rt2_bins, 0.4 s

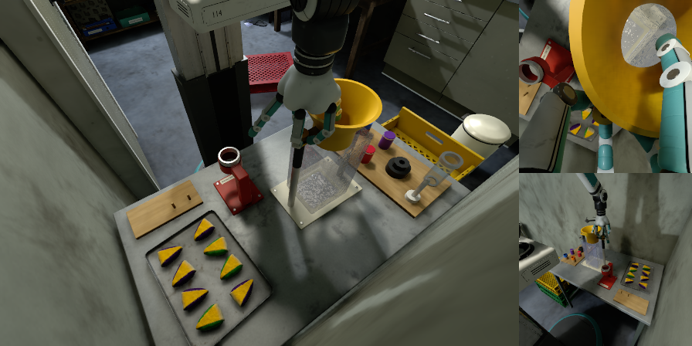R 556 -76 307, -1 0 -100, 95 -32 -1, 27, tips 0 -21 146, 90 -29 145, 13 17 146, -13 18 146, -95 -31 143. Camera 817 -334 673, -50 30 -81, 54 84 -3

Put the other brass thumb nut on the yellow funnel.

0 128 125 152 127 127 128 191 128 123 128 140 124 121 132 134 128 125 131 128 119 125 121
